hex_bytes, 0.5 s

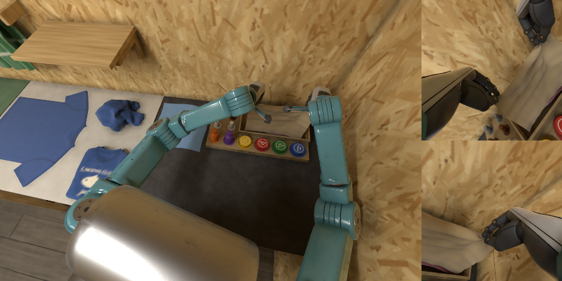R 323 567 428, 12 97 21, 49 -24 84, 0, tips 16 43 123, 27 49 125, 4 49 124. L 133 569 463, 11 97 21, -43 24 -87, 0, tips 16 -44 122, 24 -53 125, 5 -52 123. Base. Camera 781, -5 88 48, 100 6 0

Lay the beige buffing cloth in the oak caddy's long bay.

83F88590E7BD8157C0FF18008008008008008008008008007D577890E8467FC7C7FFF800800800800800800800800800800800800
